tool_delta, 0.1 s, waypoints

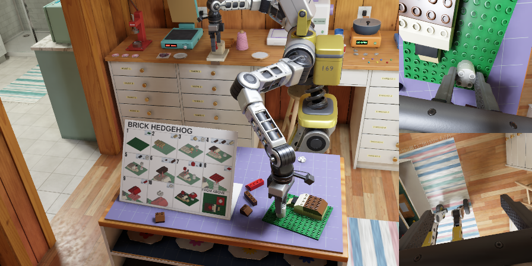R 25 791 2051, 0 100 0, 25 0 97, 110. L 195 965 1003, 0 100 0, -52 0 -85, 30. Base. Camera 1019, -4 55 84, 100 8 0

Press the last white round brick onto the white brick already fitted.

R500499500 L500500502500500499509 B500500500
